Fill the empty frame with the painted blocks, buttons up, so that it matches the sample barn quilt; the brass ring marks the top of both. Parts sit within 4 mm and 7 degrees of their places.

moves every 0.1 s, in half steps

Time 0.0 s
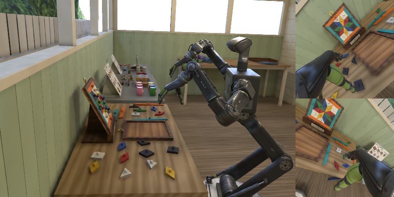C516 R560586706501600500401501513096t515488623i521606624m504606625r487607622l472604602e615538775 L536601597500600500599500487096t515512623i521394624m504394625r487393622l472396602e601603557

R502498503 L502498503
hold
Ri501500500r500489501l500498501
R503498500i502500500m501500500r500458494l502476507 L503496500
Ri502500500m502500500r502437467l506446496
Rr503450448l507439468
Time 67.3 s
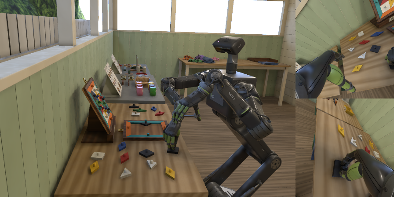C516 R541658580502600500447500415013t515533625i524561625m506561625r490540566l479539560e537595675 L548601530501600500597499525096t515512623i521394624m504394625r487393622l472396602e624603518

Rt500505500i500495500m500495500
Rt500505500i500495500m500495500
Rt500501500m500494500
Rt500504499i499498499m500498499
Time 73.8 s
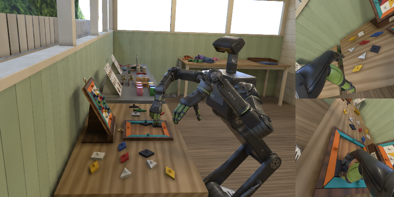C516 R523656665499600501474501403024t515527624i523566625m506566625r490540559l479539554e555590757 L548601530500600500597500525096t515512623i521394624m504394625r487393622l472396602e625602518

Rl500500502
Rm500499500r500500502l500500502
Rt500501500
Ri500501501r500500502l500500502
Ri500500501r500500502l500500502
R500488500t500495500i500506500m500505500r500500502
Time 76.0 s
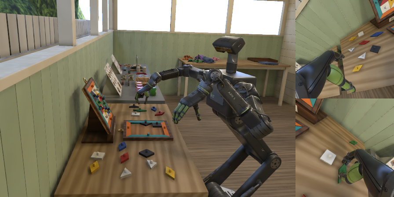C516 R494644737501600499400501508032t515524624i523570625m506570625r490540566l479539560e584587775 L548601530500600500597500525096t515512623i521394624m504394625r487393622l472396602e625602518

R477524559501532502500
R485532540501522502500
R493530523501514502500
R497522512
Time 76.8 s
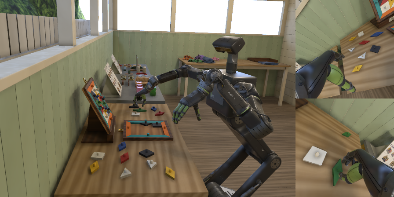C516 R491652745500600499403500523032t515524624i523570625m506570625r490540566l479539560e582588774 L548601530501600500597500525096t515512623i521394624m504394625r487393622l472396602e625602518

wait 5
R502496499
hold
hold
R502498499
hold
Rt500504500i500496500m500495500
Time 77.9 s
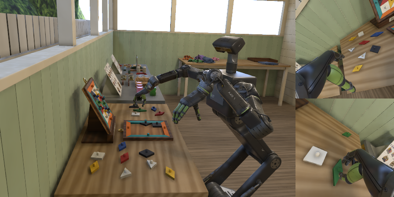C516 R491652745500600499403500523032t515524624i523570625m506570625r490540566l479539560e582588774 L548601530501600500597500525096t515512623i521394624m504394625r487393622l472396602e625602518

R503504498
R505512496498500501500t500504500i500496500m500495500
R505520496t500504500i500495500m500495500
R504522499m500495500
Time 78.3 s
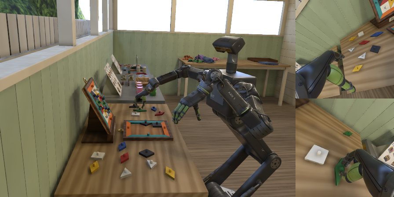C516 R491656744500600499403500523020t515529624i523564625m506563625r490540566l479539560e582588774 L548601530500600500597500525096t515512623i521394624m504394625r487393622l472396602e625602518

R502514499t500503500i500495500m500495500
R500506500t500503500i500495500m500495500
Rt500504500i500495500m500495500
Ri500495500m500495500
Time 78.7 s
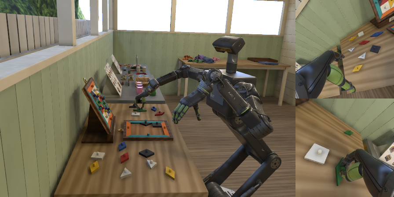C516 R491658745500600498403500523010t515532624i524558625m506557626r490540566l479539560e581588774 L548601530501600500597500525096t515512623i521394624m504394625r487393622l472396602e625602518

Rt500504500i500495500m500495500
Rt500499500i500495500m500500499
Ri500494500
Rt500505499i500498499m500496499l500500499
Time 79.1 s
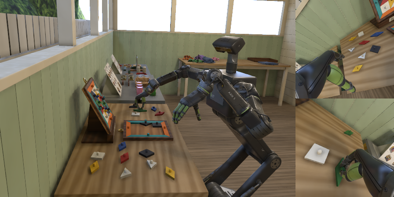C516 R491657745500600498403500523009t515531625i524554626m506556625r490540566l479539560e581588774 L548601530501600500597500525096t515512623i521394624m504394625r487393622l472396602e625602518

Rt500511497i499498498m500494498r500500497l500500498
Rt500508498i499501499m500496499l500500497
Rt501508498i499499499m499496498r500500497
Rt500508498i499497499m499495498r500500497l501500497
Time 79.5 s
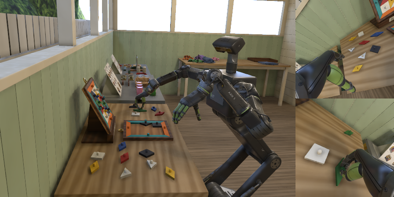C516 R491657745500600498403500523007t516533624i523555625m506555625r491540563l479539557e581588774 L548601530501600500597500525096t515512623i521394624m504394625r487393622l472396602e625602518

R503494500t500509498
R503476500r500500497l500501498
R502454496500498500500t500508498r499500497l500500498
R505444481500492500500
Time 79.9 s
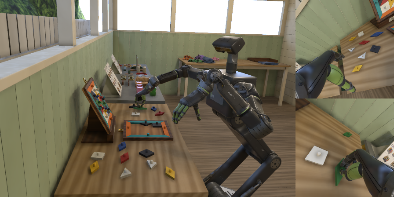C516 R491653744500600499403500523006t516534624i523555625m506555626r490540560l479540554e582588774 L548601530501600500597499525096t515512623i521394624m504394625r487393622l472396602e625602518

R509448460500484500500t500507498r500501498l500501498
R514462433500472500500
R519474408499462498500
R521486391500454500500i500497499r499502499l500501499e478494492 Le502500499
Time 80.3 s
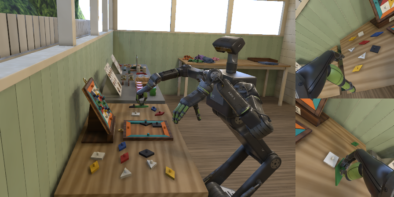C516 R495644728500600499400500498006t516534624i523555625m506555626r490541558l479541552e581587774 L548601530501600500597500525096t515512623i521394624m504394625r487393622l472396602e625602518

R524494379500448500500e469492486
R525496376498448501500
R526500378497448500500
R526500378499446498500t500509497m500494497
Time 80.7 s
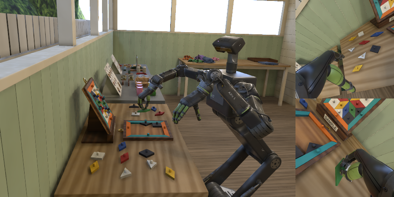C516 R500644701500600499409500459006t516534624i524554625m506555626r490543557l478541552e573586770 L548601530501600500597500525096t515512623i521394624m504394625r487393622l472396602e625602518

R528500377500446500500i499497499r500500499e440494463 Le500502500
R528498377498448501500m500493497l500500499
R527498379497448500500t500510497
R524498392499454498500
